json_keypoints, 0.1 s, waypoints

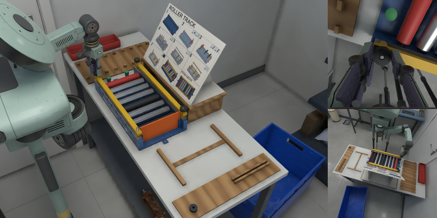R 475 392 128, 0 0 -100, 33 -94 0, 27. Base. Camera 86 -857 1076, 38 62 -68, 86 -52 1
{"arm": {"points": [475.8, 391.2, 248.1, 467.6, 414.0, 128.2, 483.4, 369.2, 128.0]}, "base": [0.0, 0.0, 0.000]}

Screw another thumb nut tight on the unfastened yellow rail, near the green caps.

{"arm": {"points": [475.9, 391.1, 247.6, 466.4, 417.6, 127.8, 485.1, 366.2, 127.5]}, "base": [-0.2, -0.5, 0.000]}
